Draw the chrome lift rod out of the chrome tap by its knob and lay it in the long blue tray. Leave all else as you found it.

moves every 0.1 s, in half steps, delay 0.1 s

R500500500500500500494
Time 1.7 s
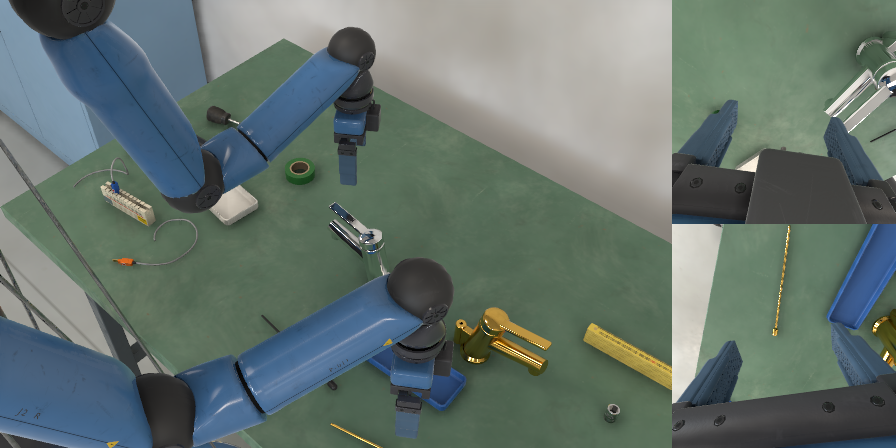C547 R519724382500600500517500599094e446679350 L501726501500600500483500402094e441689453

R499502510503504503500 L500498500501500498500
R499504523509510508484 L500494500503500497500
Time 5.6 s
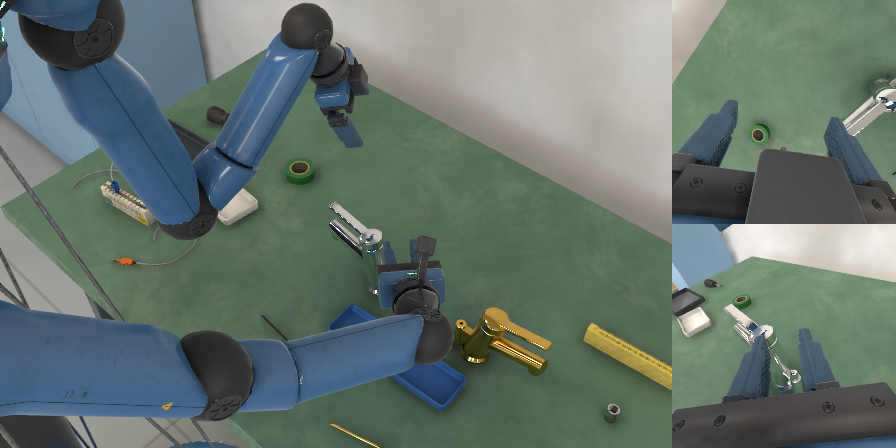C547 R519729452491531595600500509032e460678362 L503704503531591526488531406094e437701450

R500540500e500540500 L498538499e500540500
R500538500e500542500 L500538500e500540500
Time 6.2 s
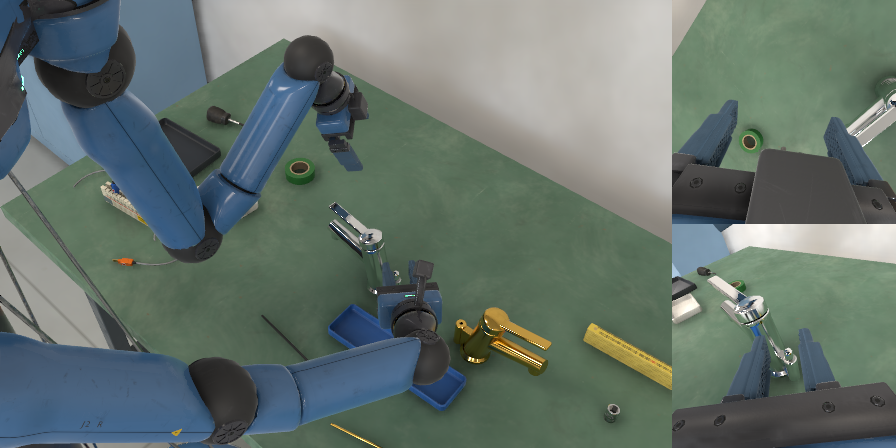C547 R519742452491531595600500509032e460691362 L503717503531591526488531406094e437715450

R500528500e493548496 L500528500e506538505
R500516500e493534496 L500514500e506524505
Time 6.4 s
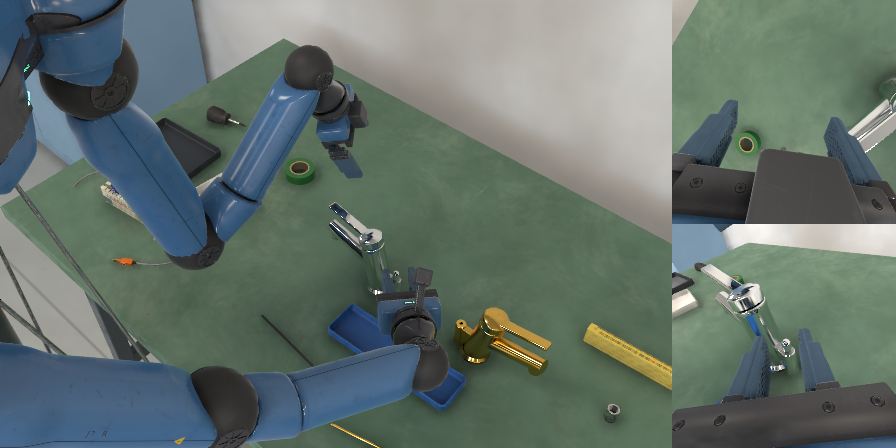C547 R519746452491531595600500509032e460696362 L503721503531591526488531406094e437719450

hold
hold
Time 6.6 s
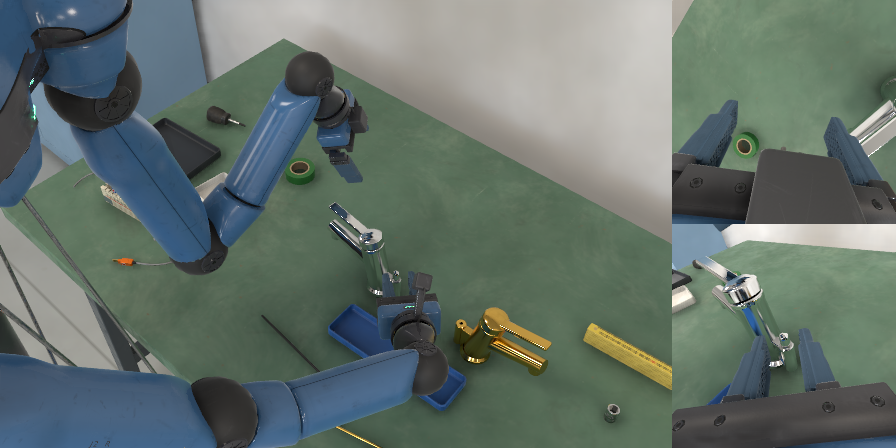C547 R519748452492531595600500509032e459700361 L503723503531591526488531406094e438723451

R498500499
hold
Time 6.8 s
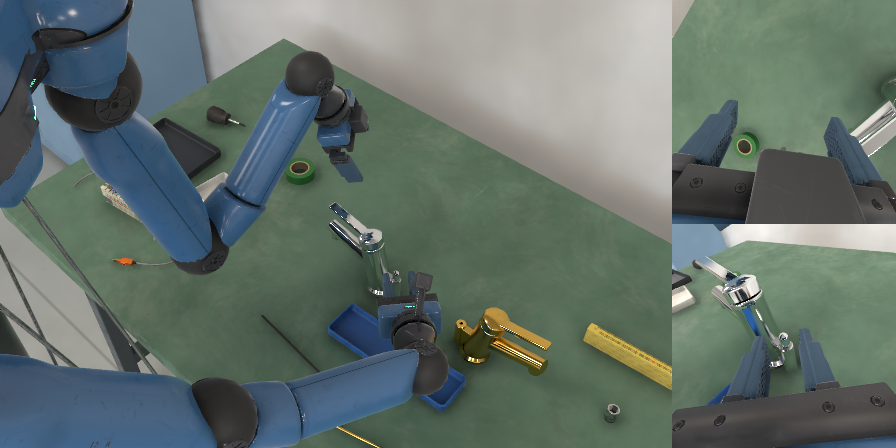C547 R519748453492531595600500509032e459700361 L503723503531591526488531406094e438722451

hold
R498504509
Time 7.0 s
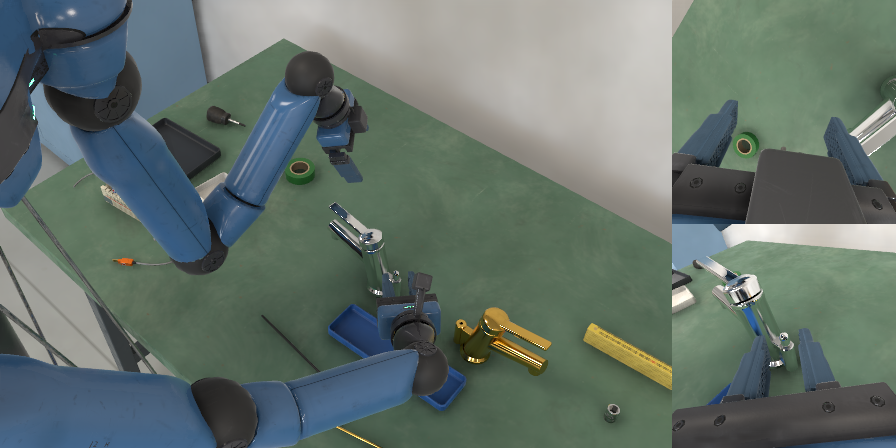C547 R519748452491531595600500509032e459700361 L503723503531591526488531406094e438722451

R496508523
R496508529
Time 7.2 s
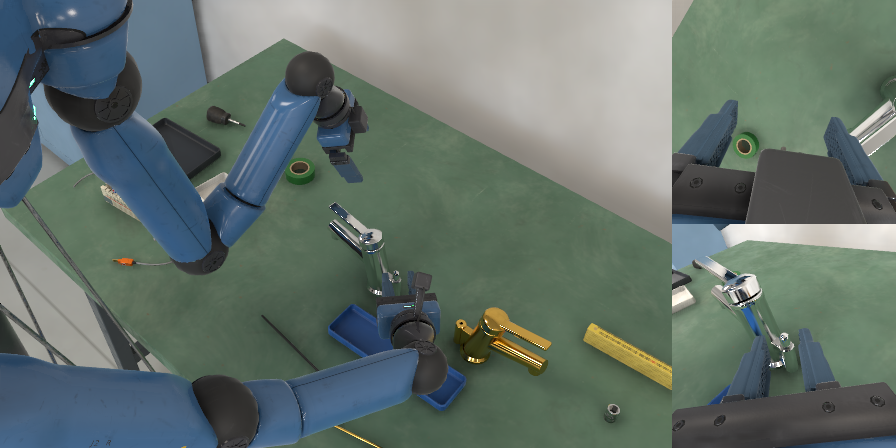C547 R519749454491531595600500509032e459699362 L503723503531591526488531406094e438722451

R497506524
R500504516
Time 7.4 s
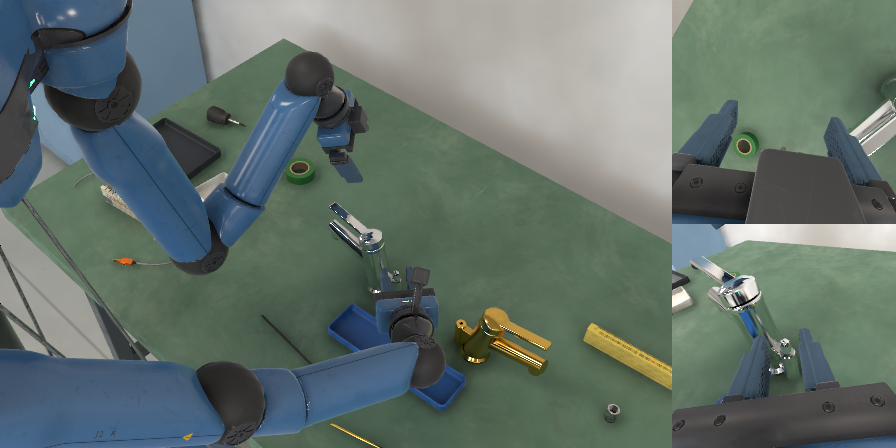C547 R518750457491531595600500509032e461696365 L503723503531591526488531406094e438722451

R499504510
hold
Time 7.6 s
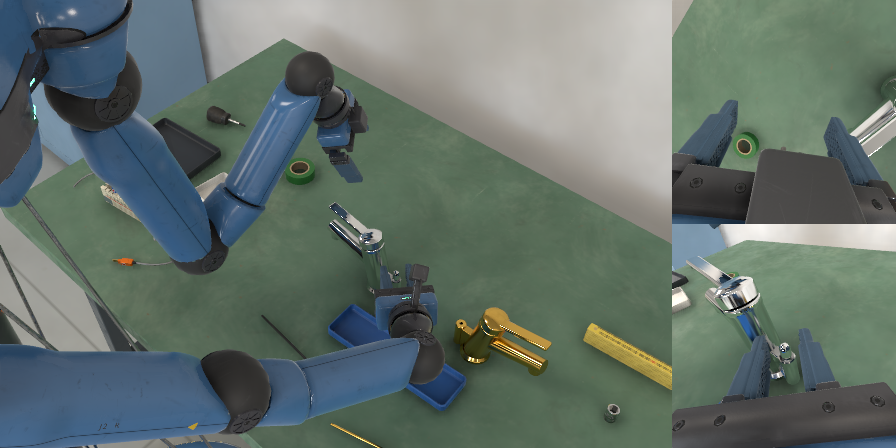C547 R518750459491531595600500509032e463693367 L503723503531591526488531406094e438722451

hold
R500500500500500500468
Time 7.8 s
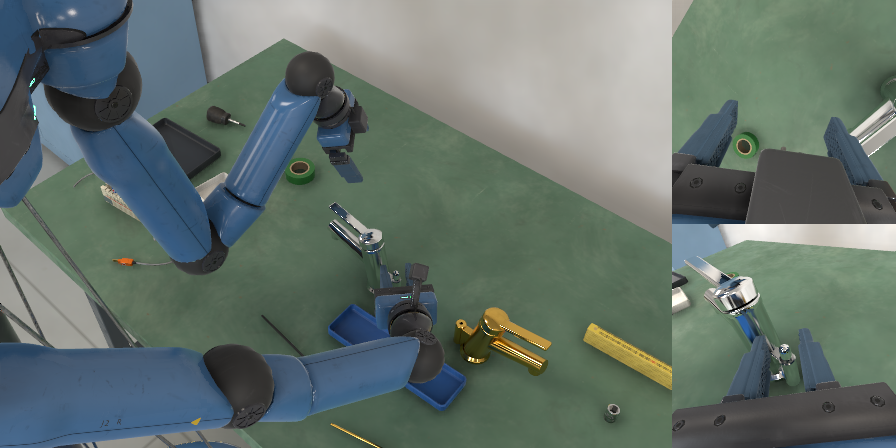C547 R518750459491531595600500509032e464692368 L503723503531591526488531406094e438722451

hold
hold
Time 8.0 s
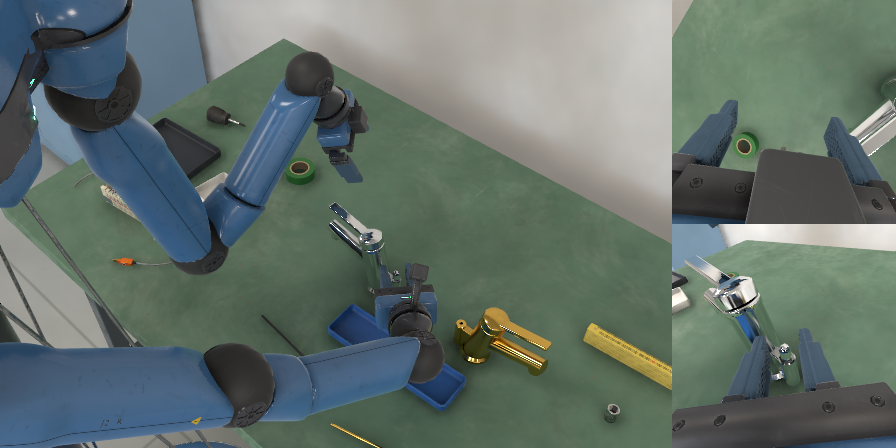C547 R518750459491531595600500509032e464691368 L503723503531591526488531406094e438722451

hold
hold
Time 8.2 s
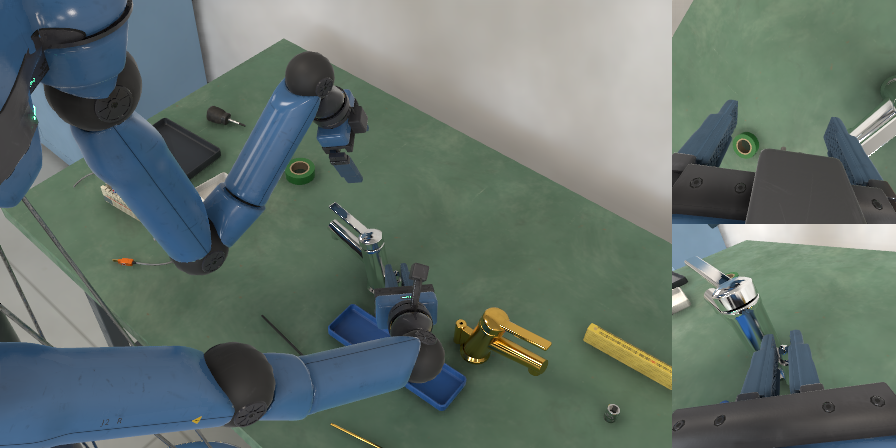C547 R518750459491531595600500509012e464691368 L503723503531591526488531406094e438722451

hold
hold
R500492500
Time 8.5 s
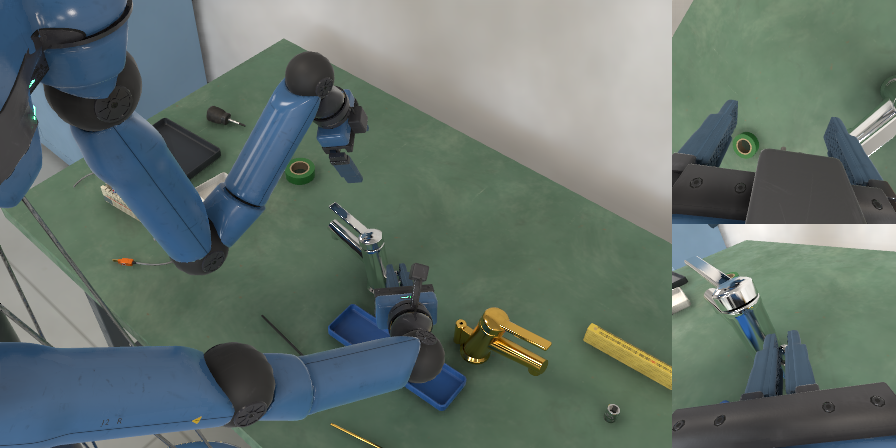C547 R518750459491531595600500509011e464691368 L503723503531591526488531406094e438722451

R500480500
R500460500
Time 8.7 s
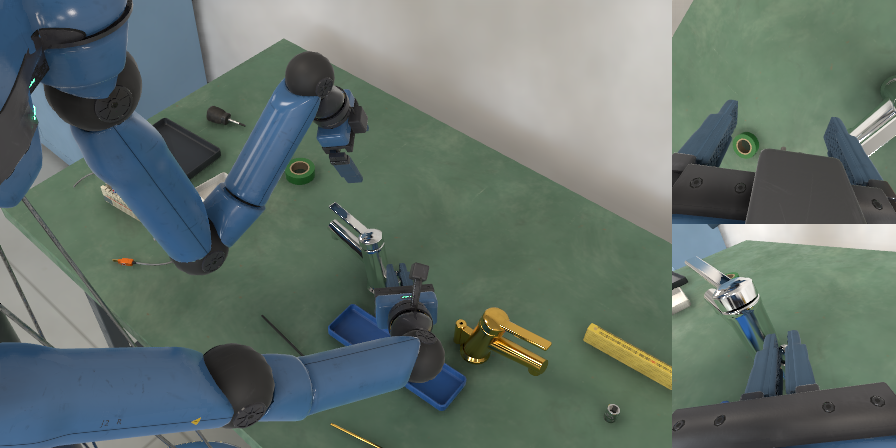C547 R518750459491531595600500509011e463693367 L503723503531591526488531406094e438722451

R498442499
R498424499
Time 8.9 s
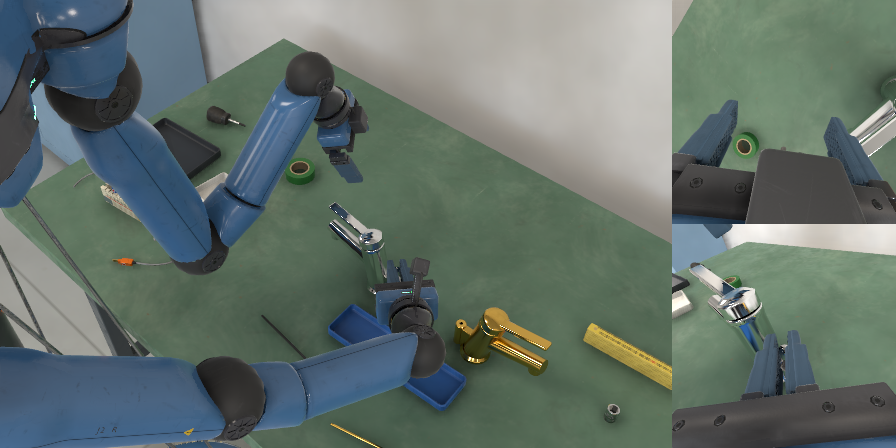C547 R518746459491531595600500509011e460697365 L503723503531591526488531406094e438722451

R499410502
R499404502
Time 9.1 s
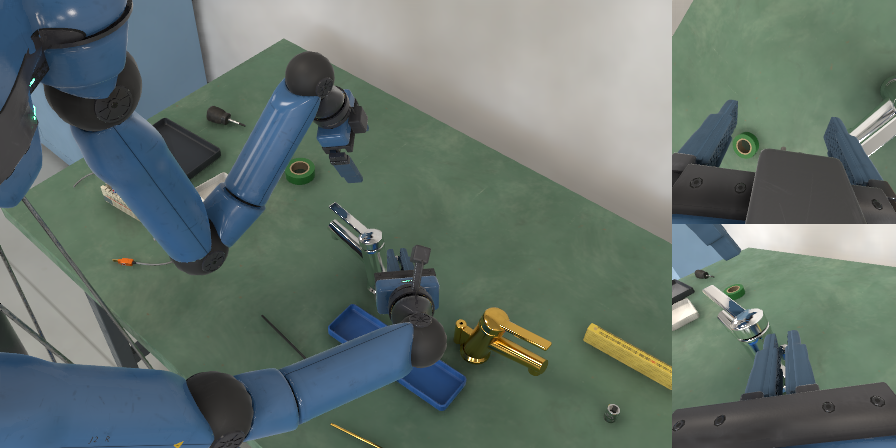C547 R518738459492531595600500509011e456701363 L503723503531591526488531406094e438722451

R499402502
R500402500
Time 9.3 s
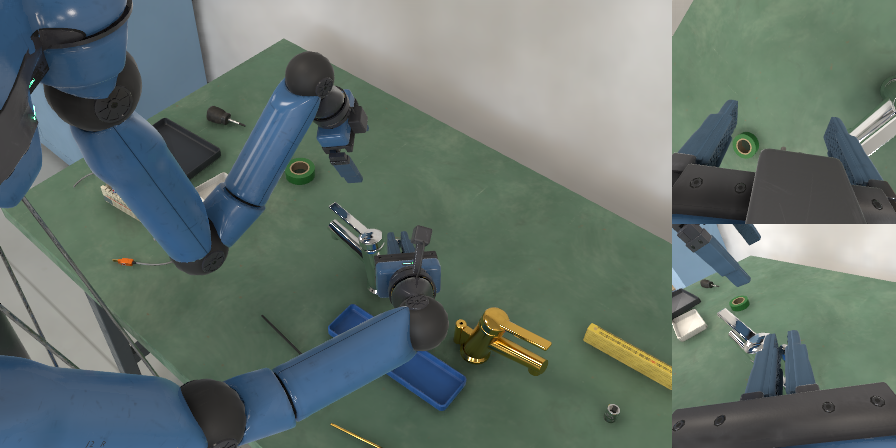C547 R518727459492532595600500509011e455703362 L503723503531591526488531406094e438722451

R500402500
R500416500
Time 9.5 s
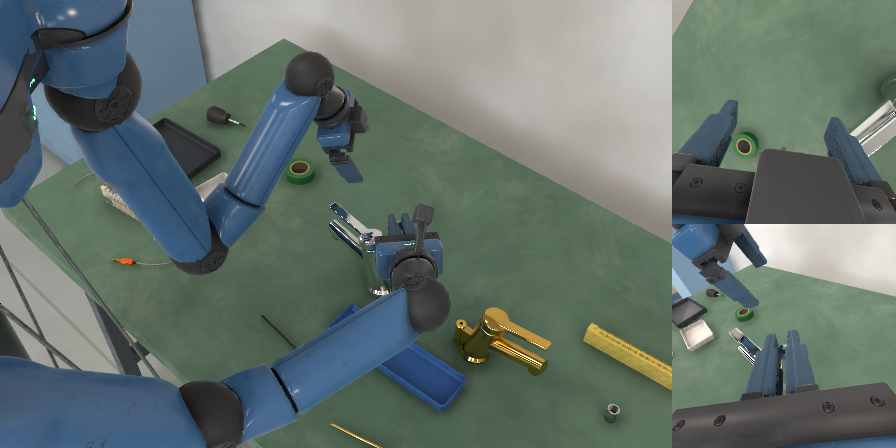C547 R518716459492531595600500509011e455703362 L503723503531591526488531406094e438722451

R500436500
R500462500
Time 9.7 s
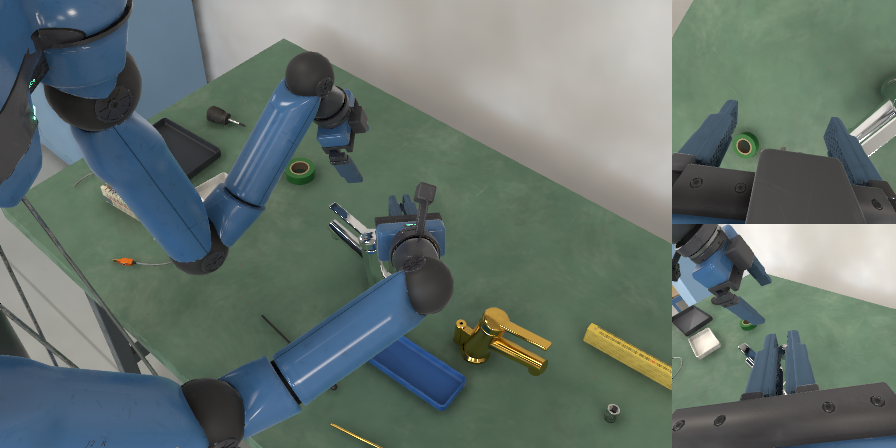C547 R518707459492531595600500509011e456702363 L503723503531591526488531406094e438722451

R500484500
hold
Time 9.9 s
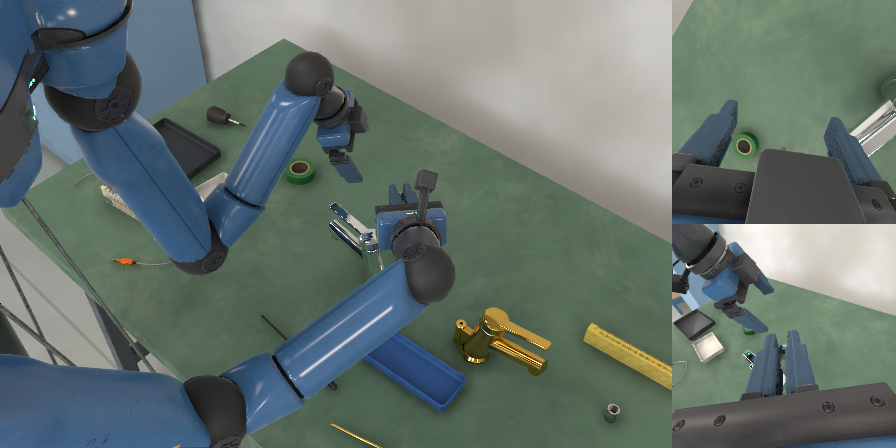C547 R518702459492531595600500509011e456701363 L503723503531591526488531406094e438722451

hold
L499500502
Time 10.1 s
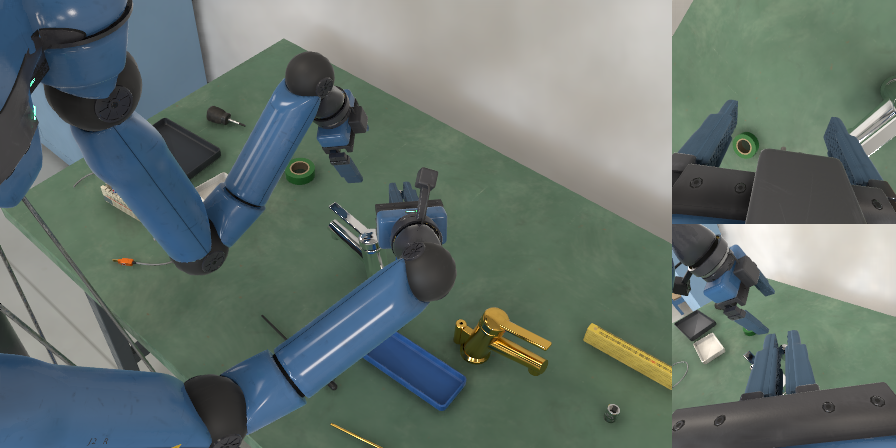C547 R518702459491531595600500509011e456701363 L503723503531591526488531406094e438722451

R494506498493496496500 L492500509
R490512494484492491500 L483500520
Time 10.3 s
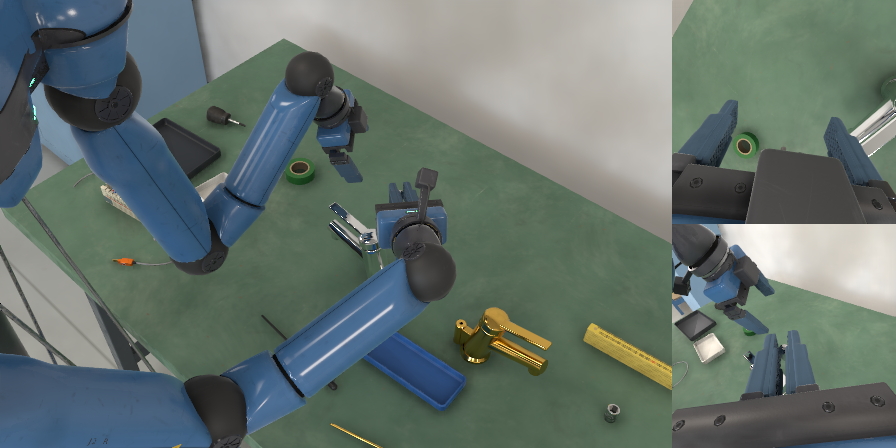C547 R518702459491532594600500509011e456701363 L503723504531591526488531406094e438722451

R485516493476490487500 L470500532
R481522489473488485500 L459500544
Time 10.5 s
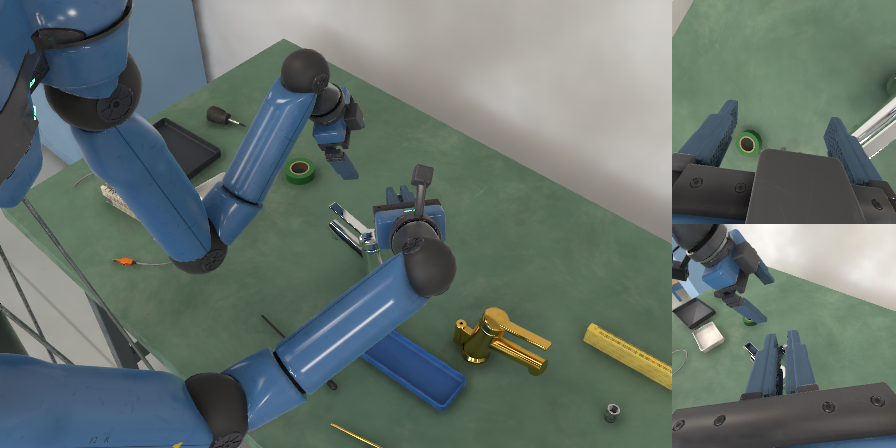C547 R517704458489539591599497513011e457701364 L501723506531591526488531406094e438722451

R481524486471486485500 L448500550
R481528486469486484500 L443498554
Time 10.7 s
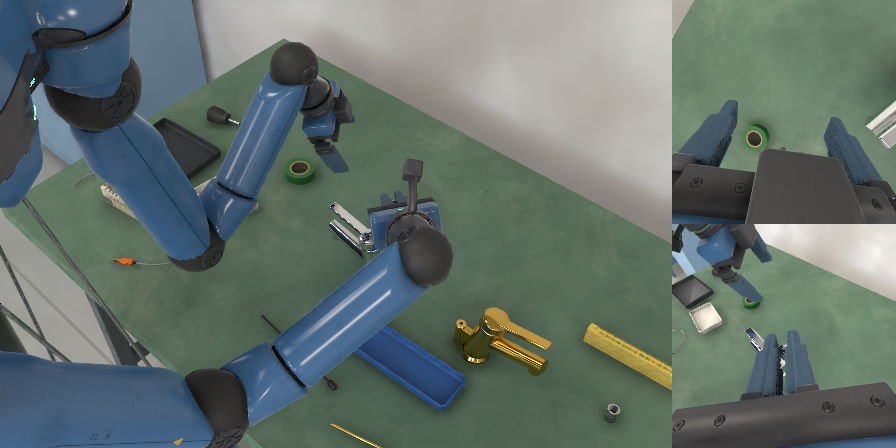C547 R515707456488549586598492518011e457700365 L496723512532591526488531406094e437722452

R482528484469486484500 L444498549500500500500
R482530484471486485500 L448500542
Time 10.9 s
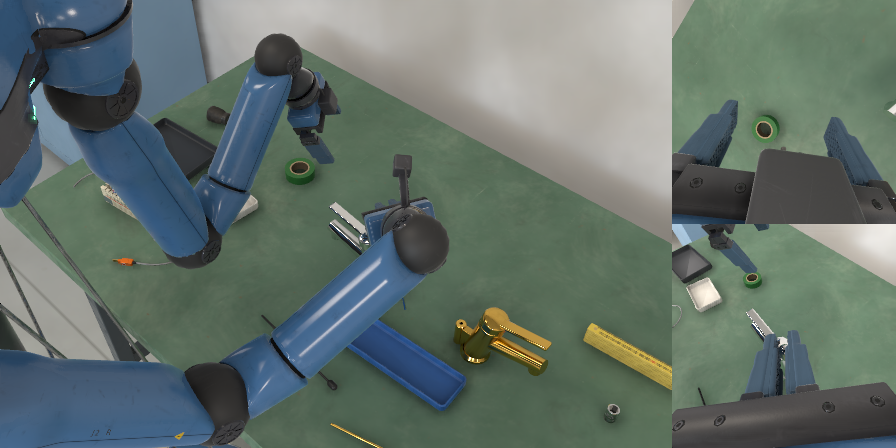C547 R512710455487560579596489524011e457699366 L489723518532591526488531406094e435722454

R482530484471488485500 L460500531
R482532484471488485500 L473500519
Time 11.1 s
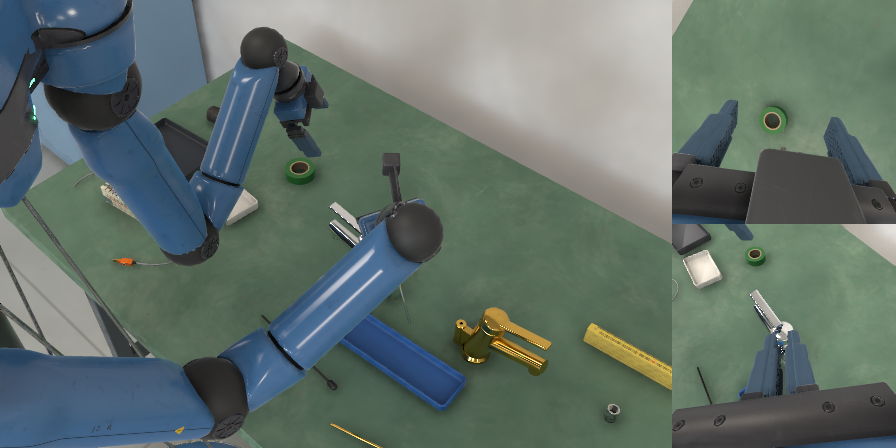C547 R511713453487569571594486531011e457699368 L484723522532591525488531406094e434722455

R482534484469486484500 L488498508
R483536483468486485500 L496498502
